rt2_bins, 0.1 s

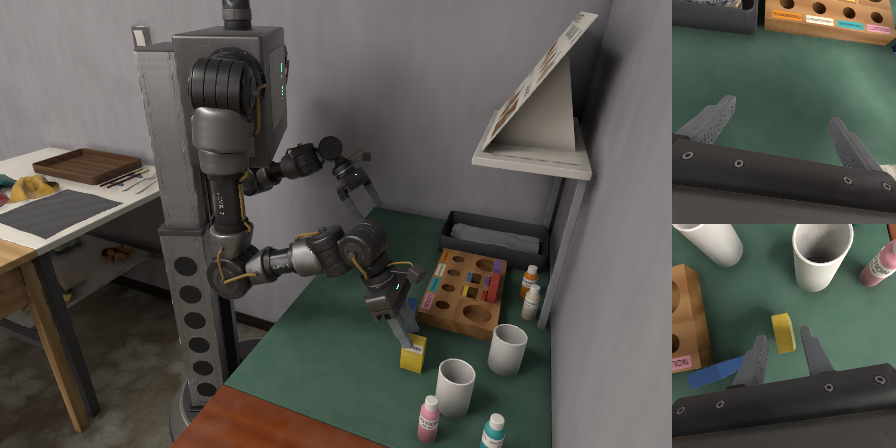R 429 -409 85, 46 -18 -87, -38 -93 -1, 39. L 374 87 123, 55 -35 -75, -53 -85 0, 110. Base. Camera 287 -1082 668, -1 89 -45, 100 1 1

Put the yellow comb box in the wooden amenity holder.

0 130 127 123 127 128 127 176 128 128 128 128 128 128 0 128 128 128
